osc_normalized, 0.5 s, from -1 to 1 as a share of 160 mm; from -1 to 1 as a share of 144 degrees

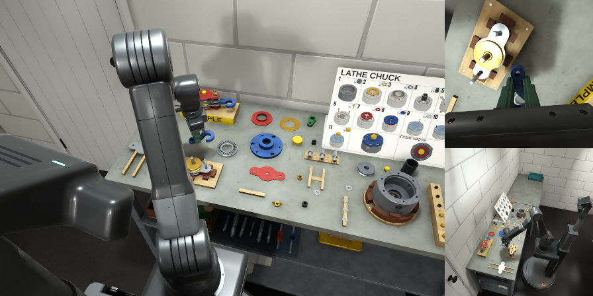R 500 139 113, 0 1 -100, 82 58 1, 14. Base. Camera -203 -214 921, 63 23 -75, 28 -96 -7

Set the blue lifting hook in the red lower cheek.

[-0.396, -0.386, 0.010, -0.001, 0.000, -0.220, 0.87, 0.000, 0.000, 0.000]
